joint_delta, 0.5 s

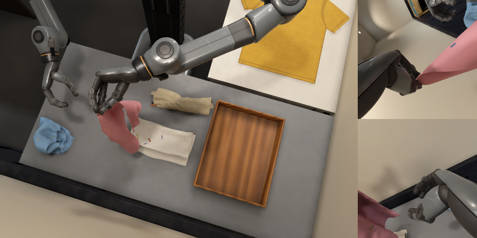R joints 11 51 -45 105 -22 -18 145, 588 -104 258, 36 83 -42, 92 -40 -1, 36, tips 17 22 123, 26 74 125, 6 74 125, -15 74 121. L joints 44 78 -54 120 -8 -6 5, 624 104 495, 98 -13 -17, 13 99 0, 0, tips 14 -43 123, 24 -50 125, 6 -51 125, -13 -48 121. Torso joints 819. Base. Camera 721 349 1165, -19 -6 -98, -30 95 0

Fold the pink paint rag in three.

R529522486475532574493499t500500500i500499500m500499500r500499500 L480518523459513675477500t506477489i499517492m500508496r500500500 B500500500
